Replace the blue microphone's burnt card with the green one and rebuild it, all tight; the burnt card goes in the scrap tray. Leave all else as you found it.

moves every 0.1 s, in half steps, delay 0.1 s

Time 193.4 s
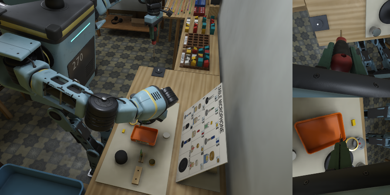C545 R496693400449585512417448519000e464618354 L509633505500600500445500417031e476585574

R500518488500500506500
hold
R500500500
hold
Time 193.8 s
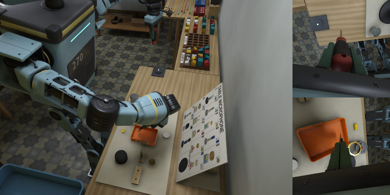C545 R496695399447584512418446519000e465620355 L509633505500600500445500417031e476585574

hold
hold
R502500500
hold
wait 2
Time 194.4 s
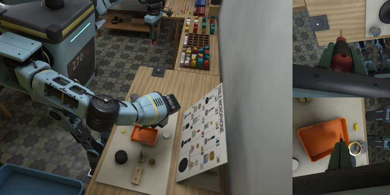C545 R496695399447584512418446519000e465620355 L509633505500600500445500417031e476585574

R500516500500504500500
R500532500500506500500
R500534500500506500500
R502524500500506498500
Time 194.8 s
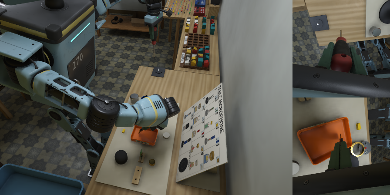C545 R496700399447584513419446521000e464622356 L509633505500600500445500417031e476585574

R500518502
R500512500
R500510500
R500510500500500500518
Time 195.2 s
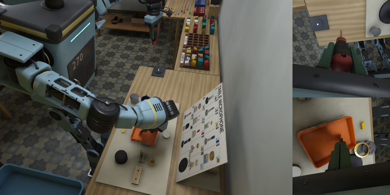C545 R496703399448584514419446523000e464625357 L509633505500600500445500417031e476585574

R500508500
hold
hold
R502500500
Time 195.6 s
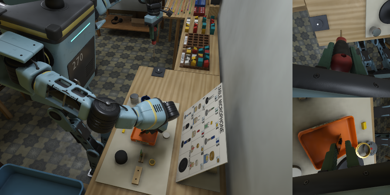C545 R496705399448584514419446523018e464626358 L509633505500600500445500417031e476585574

R508508498
R514514496
R516518494
R516520496
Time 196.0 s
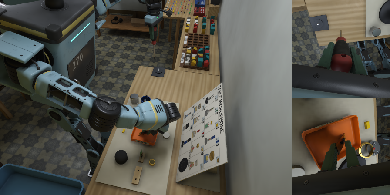C545 R499707398448584515419446523018e464627360 L509633505500600500445500417031e476585574

R514522496
R512520498
hold
R502504500
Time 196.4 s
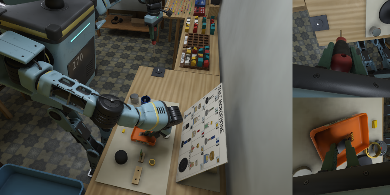C545 R501711398448584515419446523018e465630366 L509633505500600500445500417031e476585574

R500500498500500500500
hold
hold
R510488496
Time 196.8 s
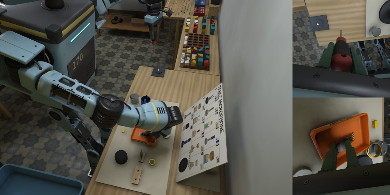C545 R501711398448584515419446523018e465630366 L509633505500600500445500417031e476585574

R520474494
R522464496
R518460494500500500540
R508462488500498496540
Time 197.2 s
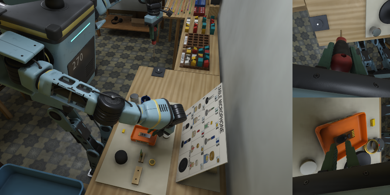C545 R505705396448584515419446523021e467628367 L509633505500600500445500417031e476585574

R496466480498498490536
R488478464494498480500
R484488450492498472500e466454408
R480494444492496466500
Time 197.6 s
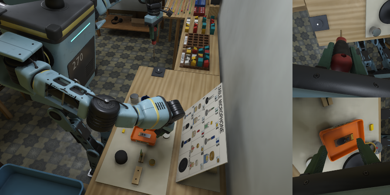C545 R504699390458590511413456523064e465621356 L509633505500600500445500417031e476585574

R476492434490494460500
R472492424490494456500
R474490430492496458500
R478492448492496468500
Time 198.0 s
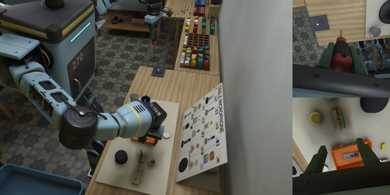C545 R499697375488599503403487522064e452611334 L509633505500600500445500417031e476585574

R488494470494498480500
R496498488
hold
hold
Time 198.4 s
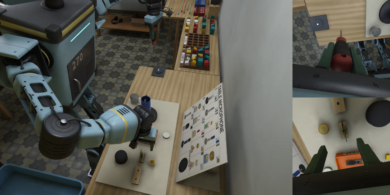C545 R497696369501600500402501522064e443608325 L509633505500600500445500417031e476585574

R498502500500500500496
R490510498502502502500
R482522494502504502500
R484530492500504500496
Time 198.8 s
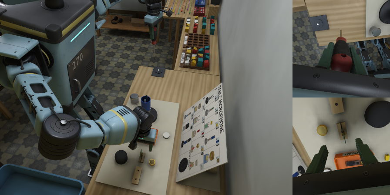C545 R495698369500600500403500523060e442609325 L509633505500600500445500417031e476585574

R490530492
R496524494500500500496
R498516498
R500508500500500500496
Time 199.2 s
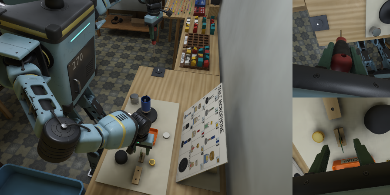C545 R493704368500600500403500524052e441612325 L509633505500600500445500417031e476585574

hold
R500500500500500500496
hold
R500500500500500500496
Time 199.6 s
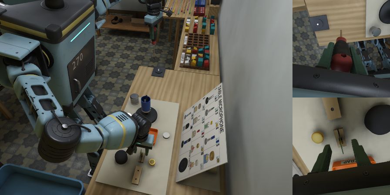C545 R494704368500600500403500524044e442612325 L509633505500600500445500417031e476585574

hold
R500498500500500500496
hold
R500500500500500500496
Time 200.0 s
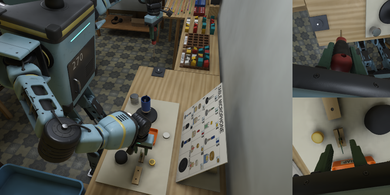C545 R494704368500600500403500524036e442612325 L509633505500600500445500417031e476585574

hold
R500500500500500500496
hold
R500500500500500500496
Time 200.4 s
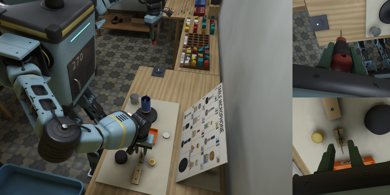C545 R494704368500600500403500524028e442612325 L509633505500600500445500417031e476585574

hold
R500500500500500500496
hold
R500500500500500500496
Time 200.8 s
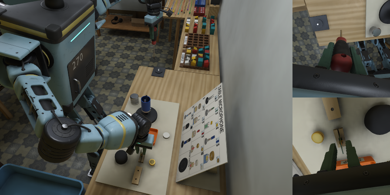C545 R494704368500600500403500524020e442612325 L509633505500600500445500417031e476585574

hold
R500500500500500500496
hold
R500500500500500500497
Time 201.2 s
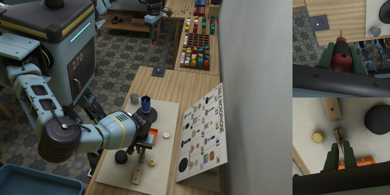C545 R494704368500600500403500524012e442612325 L509633505500600500445500417031e476585574

hold
R500500500500500500497
hold
R500500500500500500497
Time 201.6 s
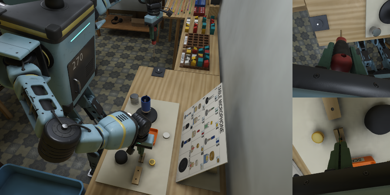C545 R494704368500600500403500524002e442612325 L509633505500600500445500417031e476585574

hold
hold
hold
hold
R498474502
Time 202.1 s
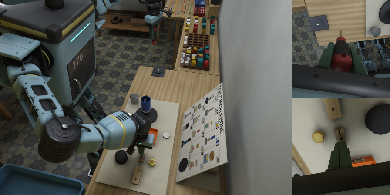C545 R494704368500600500403500524000e442612325 L509633505500600500445500417031e476585574

R500450508
R500440530e510466502
R502442556
R506442578
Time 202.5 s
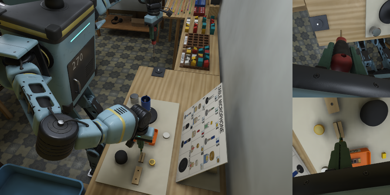C545 R494694372500600500403500524000e442608324 L509633505500600500445500417031e476585574

R506444590
R504444596
R504446598
R506446598e550472556
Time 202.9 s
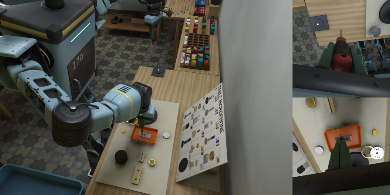C545 R494680395500600500403500524000e453602334 L509633505500600500445500417031e476585574

R506446596
R506444596
R504448598
R504458600
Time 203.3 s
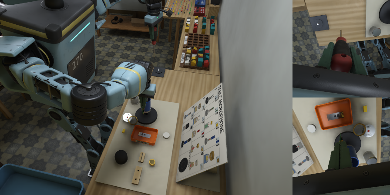C545 R495669413499600500403499523000e461597345 L509633505500600500445500417031e476585574

R504472600
R504486582
R502496558e520494548
R500500530
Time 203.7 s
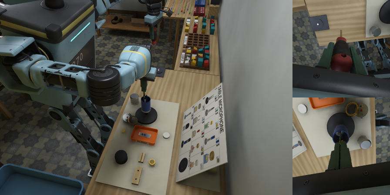C545 R496664434499600500403499523000e470595363 L509633505500600500445500417031e476585574

hold
R500498500502498498500
R500500498
R500502498500500500500
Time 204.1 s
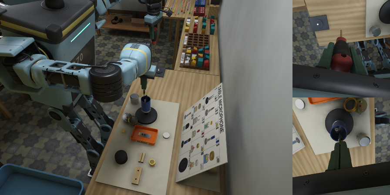C545 R496664435500600501403500523000e471595364 L509633505500600500445500417031e476585574

hold
R504510500
R506518498
R506522496
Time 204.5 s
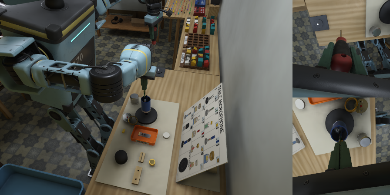C545 R496666435499600500403499523000e471595364 L509633505500600500445500417031e476585574

R506522496
R506522496
R504522498498500498500
R502522498
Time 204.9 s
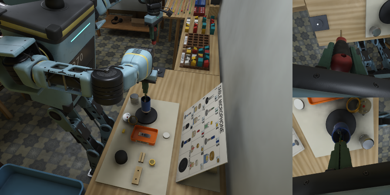C545 R497671434500600500403500523000e471599364 L509633505500600500445500417031e476585574

R500524500500500500500
R500522500
R500518500
R500514500
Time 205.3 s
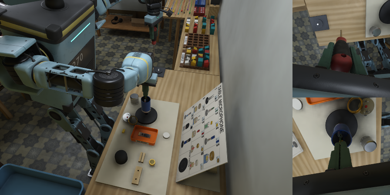C545 R498675434500600500403500523000e471601365 L509633505500600500445500417031e476585574

R500512500
R500508500
hold
hold
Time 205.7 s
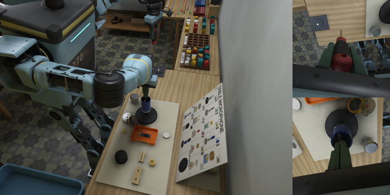C545 R498677434500600500403500523000e471602365 L509633505500600500445500417031e476585574

hold
R500512500
R500524500
R500528500
R500526500
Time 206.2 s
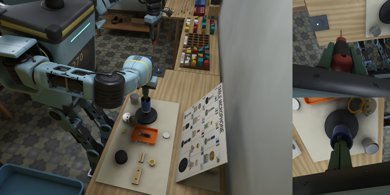C545 R498680434500600500403500523000e471604365 L509633505500600500445500417031e476585574

R498522500
R498516500
R500512500
R500512500
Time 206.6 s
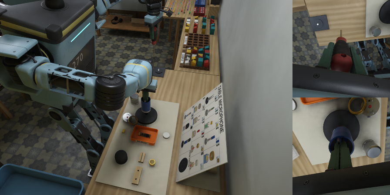C545 R498685434500600500403500523000e471607366 L509633505500600500445500417031e476585574

hold
hold
R500502500500500500512
hold
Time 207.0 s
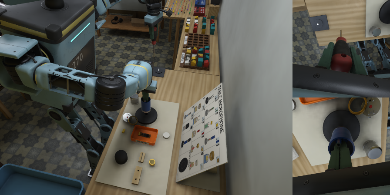C545 R498686434500600500403500523002e471608366 L509633505500600500445500417031e476585574

hold
hold
R500496500
R500478500
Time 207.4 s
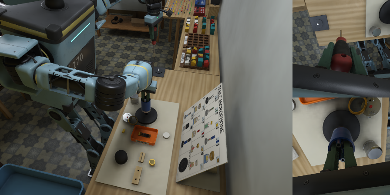C545 R498686434500600500403500523012e471608366 L509633505500600500445500417031e476585574

R500458498
R496450494
R486456488
R470474474
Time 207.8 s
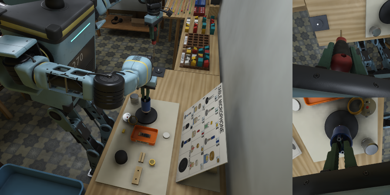C545 R497678433500600500403500523012e471603364 L509633505500600500445500417031e476585574

R454498462500500500518
R444524452e478500450
R440544448
R444560452
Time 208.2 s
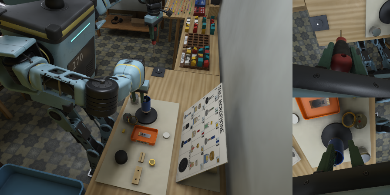C545 R486679424501600500403501523030e467601355 L509633505500600500445500417031e476585574

R448570456
R450574458
R450576460
R456578464
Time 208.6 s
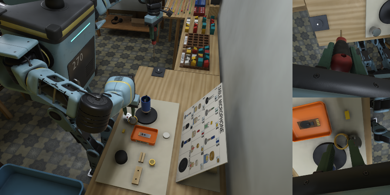C545 R474697413500600500403500523030e460611344 L509633505500600500445500417031e476585574

R464576470
R476562478e486532492
R486544488e494520500
R494522496
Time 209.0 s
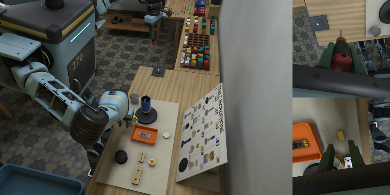C545 R469710409500600500403500524030e457618342 L509633505500600500445500417031e476585574

R498508500
hold
hold
R500510492
R498522486
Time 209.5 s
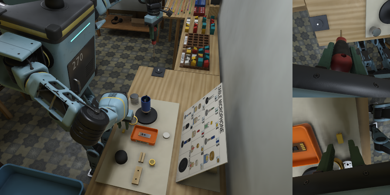C545 R468712408500600500403500524030e457619342 L509633505500600500445500417031e476585574

R498522488
R498516494
hold
R500502498
